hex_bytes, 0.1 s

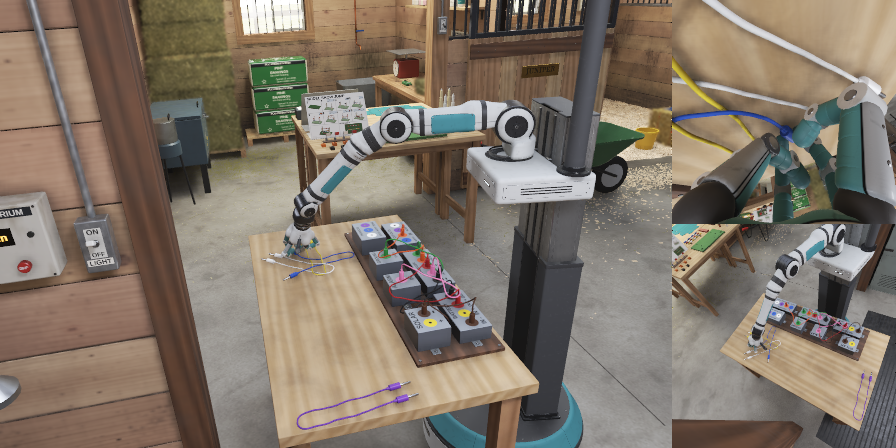R -196 889 1676, -23 91 34, -51 -41 76, 26, tips 0 28 99, 26 -8 108, 13 13 148, -12 12 147, -25 -9 108. Base. Camera 891, -2 42 91, 100 5 0

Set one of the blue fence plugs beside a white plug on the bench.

800800800800800800CB98007FF7E8800800800800800800800800800800800800800800800
